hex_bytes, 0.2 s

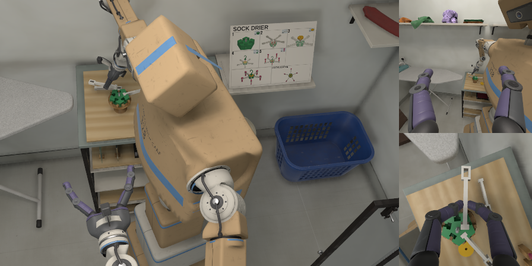R -263 1430 1222, -41 91 9, 23 1 97, 2, tips 0 -10 145, 0 9 146. L -146 896 479, -31 7 95, 95 -6 31, 126, tips 0 75 146, 0 -74 147. Base. Camera 1567, 8 82 57, 100 -9 0

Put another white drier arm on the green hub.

7E77408608627FD732FFF800800800800800800800800800800800800000800800800800800800800800800
